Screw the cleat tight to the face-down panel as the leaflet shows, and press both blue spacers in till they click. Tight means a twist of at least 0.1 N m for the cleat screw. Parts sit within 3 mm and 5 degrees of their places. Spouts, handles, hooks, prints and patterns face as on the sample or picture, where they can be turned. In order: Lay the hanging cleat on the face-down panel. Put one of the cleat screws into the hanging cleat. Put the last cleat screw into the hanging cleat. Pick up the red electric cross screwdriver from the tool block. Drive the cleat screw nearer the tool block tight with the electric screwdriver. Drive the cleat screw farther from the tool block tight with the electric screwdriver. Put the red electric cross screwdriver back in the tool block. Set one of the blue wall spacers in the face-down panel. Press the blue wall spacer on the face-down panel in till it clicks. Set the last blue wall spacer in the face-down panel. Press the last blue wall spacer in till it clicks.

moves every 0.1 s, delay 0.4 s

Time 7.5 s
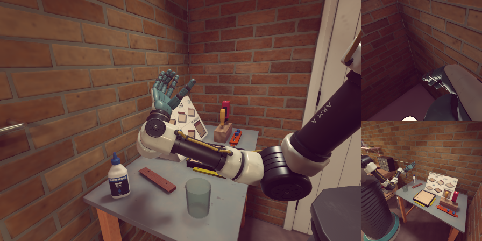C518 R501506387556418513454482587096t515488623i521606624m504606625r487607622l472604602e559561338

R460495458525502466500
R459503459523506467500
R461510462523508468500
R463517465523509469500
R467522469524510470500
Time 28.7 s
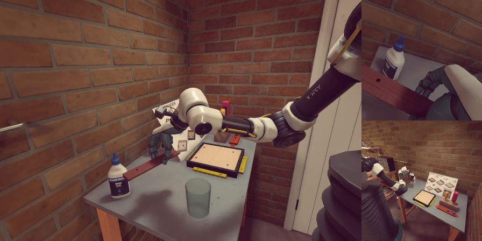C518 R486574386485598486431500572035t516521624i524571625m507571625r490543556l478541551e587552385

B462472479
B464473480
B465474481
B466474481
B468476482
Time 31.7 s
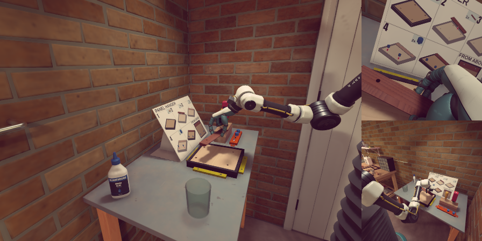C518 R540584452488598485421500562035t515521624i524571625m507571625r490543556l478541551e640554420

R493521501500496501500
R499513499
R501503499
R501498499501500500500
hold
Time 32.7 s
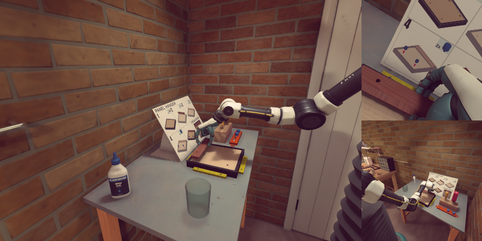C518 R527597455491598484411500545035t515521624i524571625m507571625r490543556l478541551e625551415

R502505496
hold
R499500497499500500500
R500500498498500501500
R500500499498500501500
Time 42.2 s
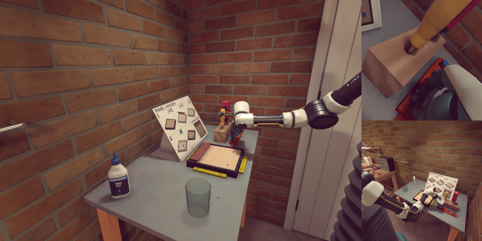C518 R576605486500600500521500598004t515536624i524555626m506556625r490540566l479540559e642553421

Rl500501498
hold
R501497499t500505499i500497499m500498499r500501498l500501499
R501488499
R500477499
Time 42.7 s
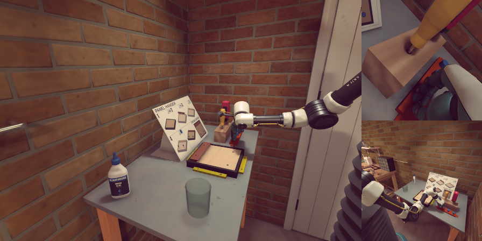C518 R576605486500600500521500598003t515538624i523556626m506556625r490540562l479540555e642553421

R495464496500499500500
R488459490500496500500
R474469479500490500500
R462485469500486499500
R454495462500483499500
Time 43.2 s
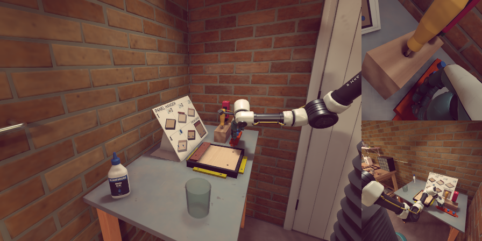C518 R575597485500600500521500598003t515539624i524556625m506556625r491541559l478541554e643552424

R451498461500483500500
R452498462500483501500
R453498463500483500500
R454498463500482500500
R454498463500482501500
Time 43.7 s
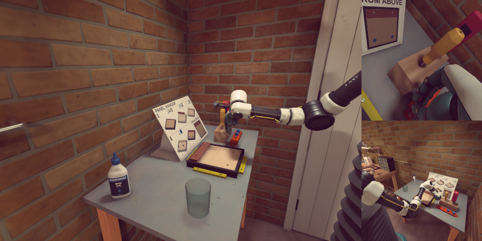C518 R557589471500600500498500600003t515539624i524556625m506556625r491541559l478541554e631555414

R454497463500483501500
R454497462500483500500
R453498462500483500500
R457500465500484501500
R469507474500488501500
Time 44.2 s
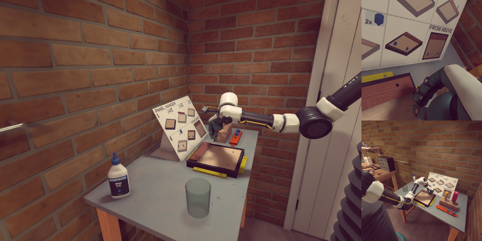C518 R534589452500600500468500595003t515539624i524556625m506556625r491541559l478541554e616554399

R482514484500493501500
R494512493500497501500
R499504497
hold
hold
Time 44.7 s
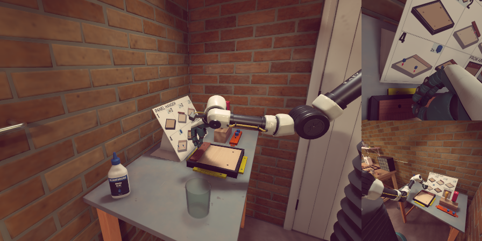C518 R517591437501600500448501585003t515539624i524556625m506556625r491541559l478541554e605549389

R500500499
R499503499
R500504500
R501503499
R501503499
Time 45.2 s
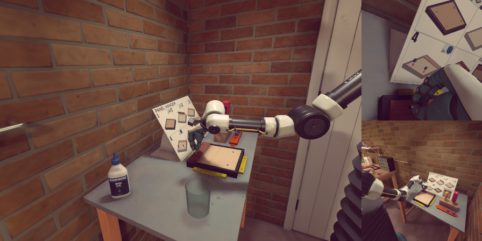C518 R515594436500600500446500584003t515539624i524556625m506556625r491541559l478541554e605549389

R501503499
hold
hold
hold
R501500499
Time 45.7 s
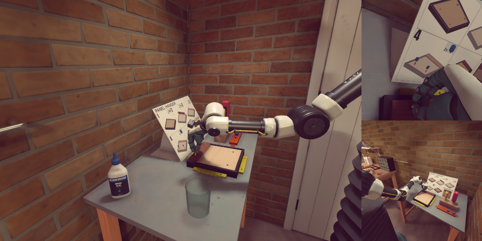C518 R515597436500600500446500584003t515539624i524556625m506556625r491541559l478541554e605549389

R501503499
R502504498
R502504498
hold
hold
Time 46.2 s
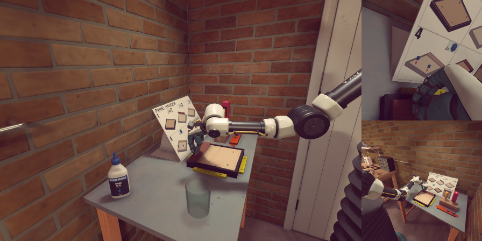C518 R515598436500600500446500584003t515539624i524556625m506556625r491541559l478541554e605549389

hold
Rt501504499m500499500
Rt500501500i500499500
Rt500499500i500501500m500501500
Rt500497500i500504500m500503500
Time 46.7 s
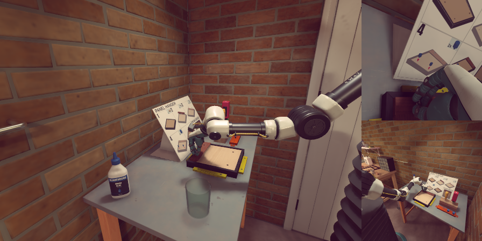C518 R515599436500600500446500584002t515538624i524555625m506556625r491541559l478541554e605549389

Rt500496500i500505500m500505500
hold
Rt500497500i500503500m500501500r500500502l500500502
Rr500500503l501498503
Rr499500504l500499504
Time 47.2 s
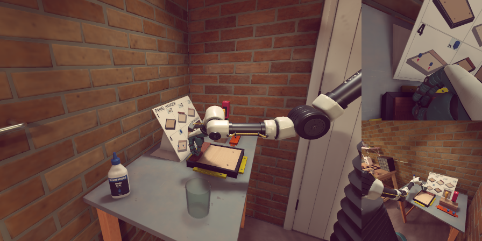C518 R515599436500600500446500584009t515535625i524559625m506560625r491541559l478541554e605549389

Rl500499503
R501496499m500501500r500500502
R502485499r500500502l500500501
R505474501500501500500l501500501
R518470510500506500500
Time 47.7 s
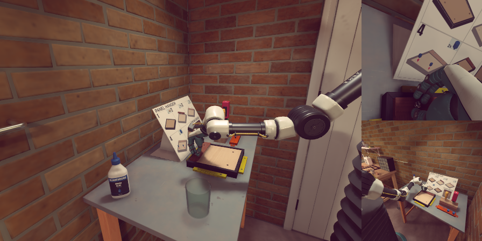C518 R515599436500600500446500584013t515533625i524561625m506561625r490541564l478539558e605549389

R533476520500511500500r500499501
R544487527500515500500
R547495529500517500500
R549500530500518499500
R549501530500517499500
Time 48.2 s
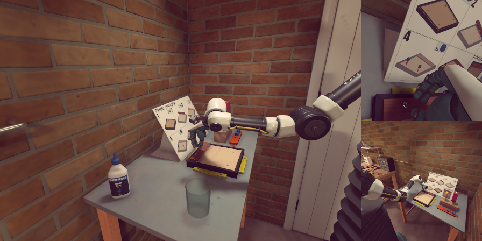C518 R522590440500600500453500588014t515533625i524561625m506562625r490541566l479539559e609552392

R549501530500517499500
R548500529500517500500
R549500530500518500500
R549500530500517500500
R548501531500517499500
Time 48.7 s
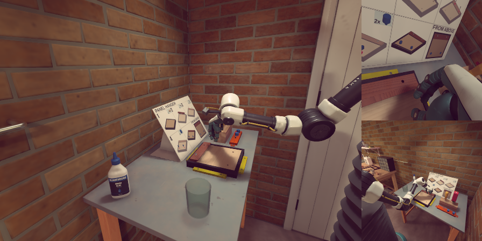C518 R545590457500600500481500598014t515533625i524561625m506562625r490540566l479539559e624557403

R546501532500516499500
R541500538501513499500
R534501543501510500500
R526504546500507500500
R520509544500504500500
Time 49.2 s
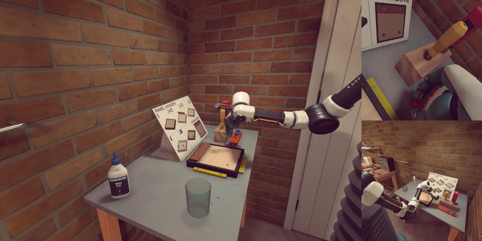C518 R569591473500600500510500599014t515533625i524561625m506562625r490540566l479539559e641555418

R512515530500502500500
R506520515
R501514503
R500505499
hold
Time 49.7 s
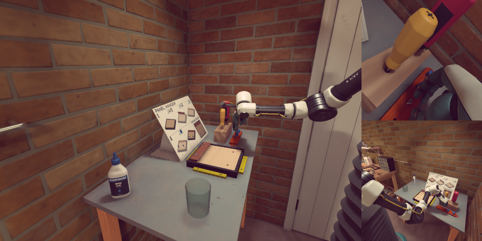C518 R581595495500600500521501598014t515533625i524561625m506562625r490540566l479539559e647547430

hold
R500504499
R500509499
R500512499
R501510499
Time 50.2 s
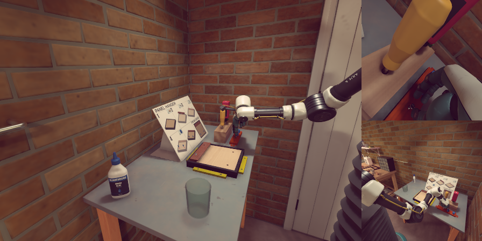C518 R581599496500600500522500598014t515533625i524561625m506562625r490540566l479539559e646548429

R501506499
hold
R500499499
hold
hold
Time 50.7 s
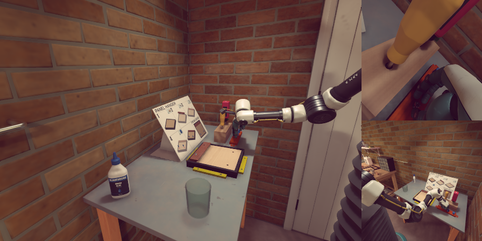C518 R581605496500600500522500598014t515533625i524561625m506562625r490540566l479539559e645550427

Rt500506500i500495500m500495500
hold
Rt500506500i500495500m500495500
Rt500505500i500494500m500495500
Rt500502500i499499500m500499500
Rt501506498i499498499m500498499r500501499l500500499
Rt501507497r500500497l500500497
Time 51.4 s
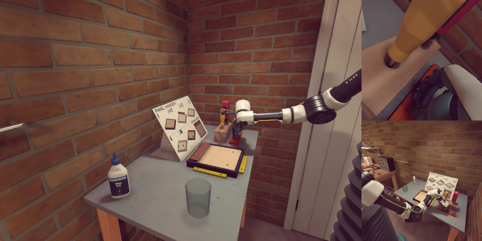C518 R581605496500600500521500598004t515537625i524557626m506557626r490540566l479539559e644550427

Rt501509497i499495498m500495498
Rr500500497
Rt500507498r500500497l500500498
hold
R500496499
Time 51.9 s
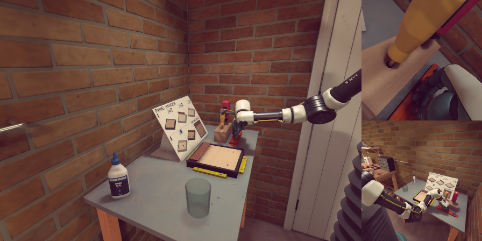C518 R581605496500600500521500598002t515539624i524556626m506556626r490540564l479539557e644550427

R500488499r500501498l500501498
R500477498
R498464492500498500500
R495458484500495500500
R486469469500490500500
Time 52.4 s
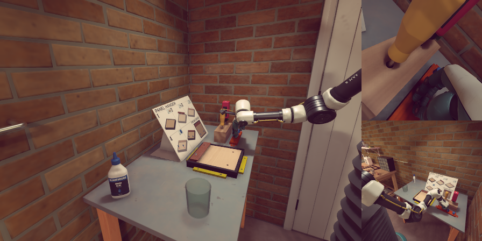C518 R581604496500600500521500598002t515539625i524556625m507555625r490540560l478540555e645549427

R476485457500484500500
R464496457500481499500
R454498467500479499500
R447498475500479500500
R446498479500479500500
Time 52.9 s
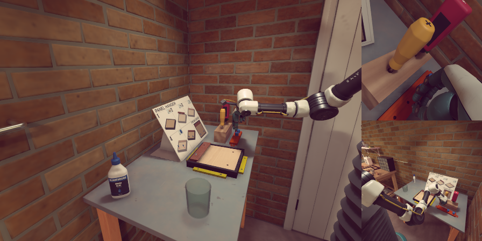C518 R576590485499600500509500600002t515539625i524556625m507555625r490541559l478541553e649549429

R446498480500479500500
R447498481500480501500
R446498480500480501500
R449499481500480501500
R463507485500485500500
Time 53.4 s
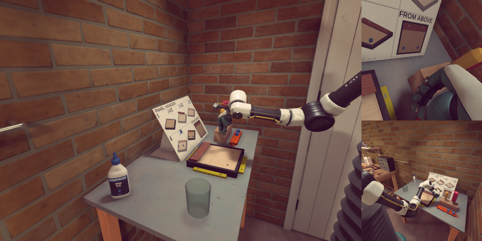C518 R551589471501600500473500596002t515539625i524556625m507555625r490541559l478541553e631554415

R478515491500491501500
R492513496
R499504498
R502498499501500500500
hold
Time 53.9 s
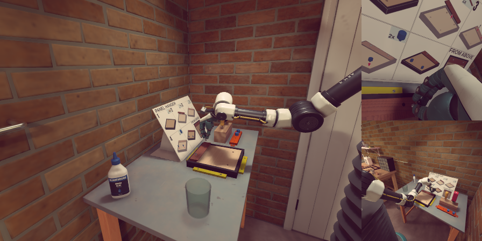C518 R529594463500600500446501584002t515539625i524556625m507555625r490541559l478540553e615550407

R501498499500500500500
R500499499
R500500498
R500501498
R500502498
R500502499
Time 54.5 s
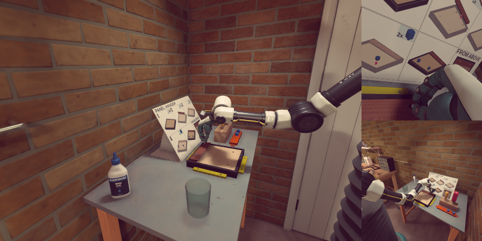C518 R529594463500600500446500584002t515539625i524556625m507555625r490541559l478540553e615550407

R501502499
R501501499
hold
hold
Rt499507498i499496499r500501500
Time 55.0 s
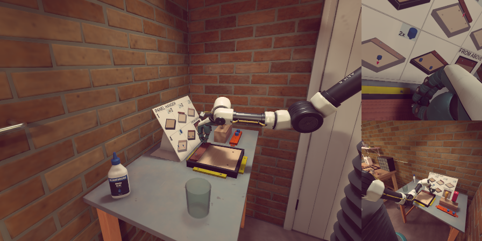C518 R529596463500600500446500584002t515539625i524556625m507555625r490541559l478540553e615550406

hold
hold
R501499498
hold
hold
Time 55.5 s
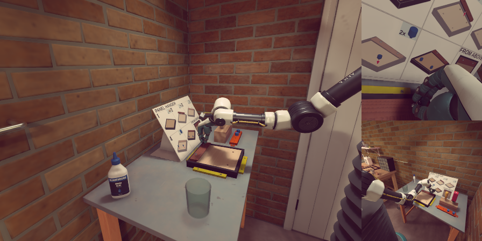C518 R529596463500600500446500584002t515539625i524556626m507555625r490541559l478540553e615550406

R501499499
hold
hold
R501496499
R501492499
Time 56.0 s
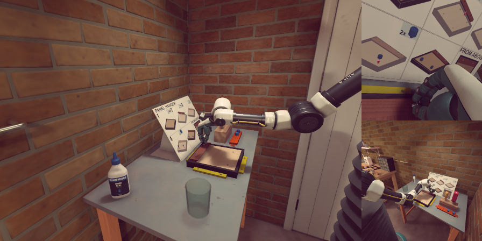C518 R529596463500600500446500584002t515538625i524556626m507555625r490542559l478540553e615550406

R501490499
R501490499
R501493499
hold
hold
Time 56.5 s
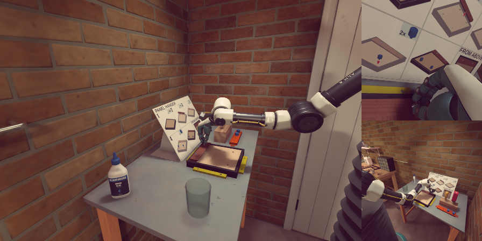C518 R529595462500600500446500584002t514538625i524556626m507555625r490542559l478540553e615550406

hold
hold
R501497500
R501496500
hold
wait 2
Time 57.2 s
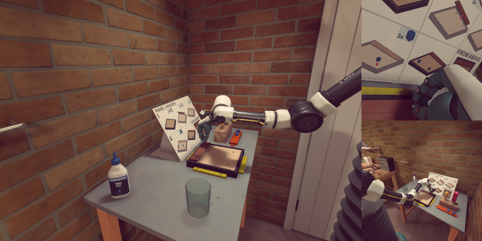C518 R529594463500600500446500584002t514538625i524556626m507555625r490542559l478540553e615550407

R500500499t501508498
R500503499
R501504499
R501503499
R501502499
R500502498
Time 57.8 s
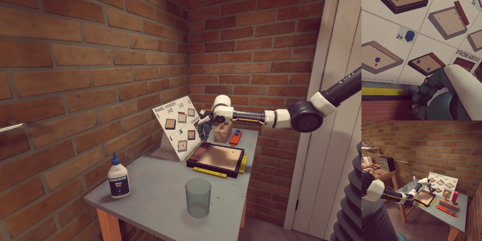C518 R529594463500600500446500584002t515539625i524556626m507555625r490542559l478540553e615550406

R501502498
R501502499
R501501499
hold
hold
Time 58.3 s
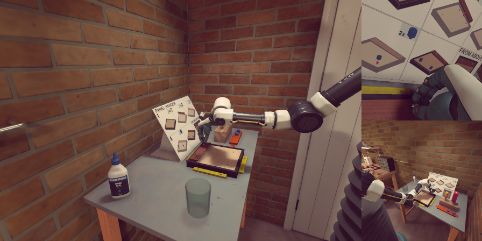C518 R529596463500600500446500584002t515539625i524556626m507555625r490542559l478540553e615550406

hold
R501500499
R502503499
R502504499
R502504499
hold
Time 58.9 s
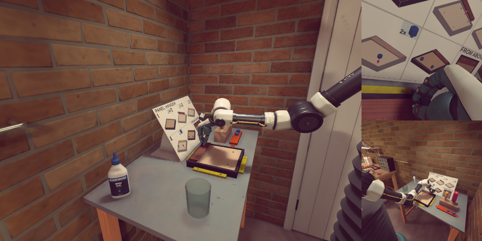C518 R529597463500600500446500584002t515539625i524556626m507555625r490542559l478540553e615550406

hold
R501498499
hold
hold
Rt501504499i500498500m500498500
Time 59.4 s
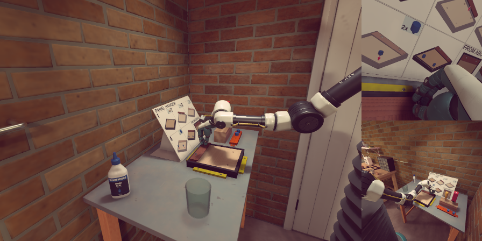C518 R529599463500600500446500584002t515539625i524556626m507555625r490542559l478540553e615550406

Rt500501500i500499500m500499500
Rt500498500i500502500m500502500
Rt500496499i500504499m500504499
Rt500493499i500507499m500507499r500500502l500500501
Rm500506500r500499504l500500502
Rt500497500i500502500m500502500r500499505
Rr500498503l500500502
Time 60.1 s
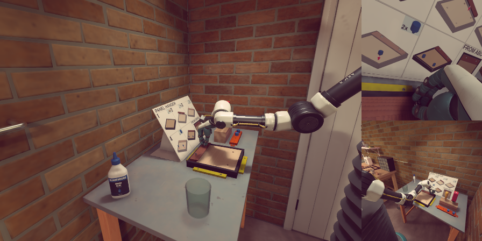C518 R529599463500600500446500584006t515536625i524558626m507557625r490542559l478540553e615550406

Rt500501500r500500502
Rr500500502l500500502
R501491499
R501478500l500500502
R506464505502498498500l501499502
R513455513505495496500
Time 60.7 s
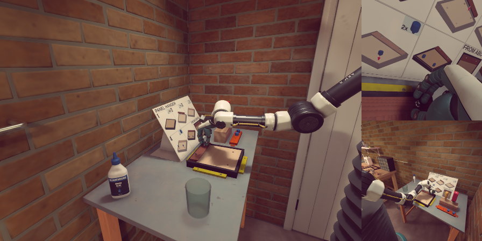C518 R529599463500600500446500584015t515532624i524562625m507562625r490540565l478540557e615550406

R520453521508492493500
R524455527509489491500
R527459530510488489500
R528461531511488489500
R529461531511488489500
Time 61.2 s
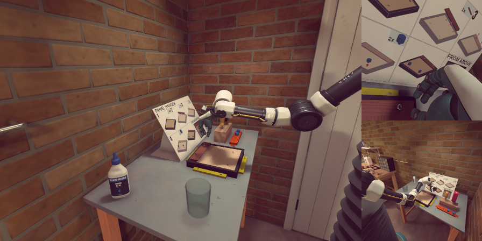C518 R533583468505600506441498581015t515532624i524562625m507562625r490540566l479539559e618549411

R528460531511488490500
R529460531511488490500
R529461531511488489500
R529463531511488489500
R529465533511488490500
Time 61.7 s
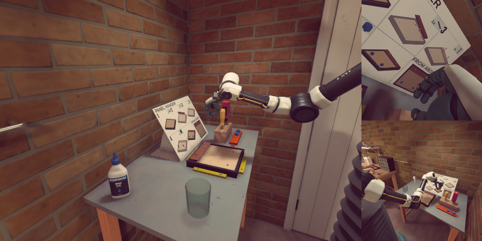C518 R548562487519594529423496564015t515532624i524562625m507562625r490540566l479539559e625544425

R527478530509491492500
R521496525505495495500
R512507516502498497500
R505506507501499499500
R501501500
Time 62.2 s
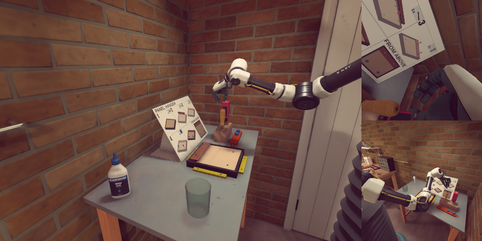C518 R561547503526583549413499549015t515532624i524562625m507562625r490540566l479539559e638534440

hold
hold
hold
hold
hold
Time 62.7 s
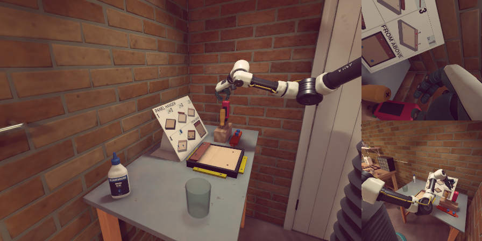C518 R564550508527582551412500547015t515532624i524562625m507562625r490540566l479539559e642533442

R500499498
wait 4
Rt500496501i500506502m500503501r500500501
Rt500482503i500520504m500514503r500498512l501498506
Rt500467501i499534501m499529503r498512541l501500526
Rt500463498i498534497m498533501r496544553l497523545
Rt500473496i497523495m497529497r496561540l490557538
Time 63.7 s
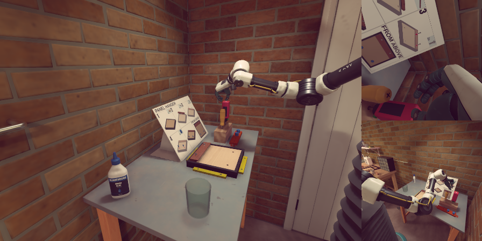C518 R564550508527582551412500547016t515531625i524563626m507562625r490540566l479539559e642533442

Rm498518497r499549514l492558517
Rr501527500l496541497
Rr501512498l500517494
R501500500t500505501i500492501m500495499r500497499l501495502
R504507504500499500500t500511501i500484501m500488499r500490499l501493503
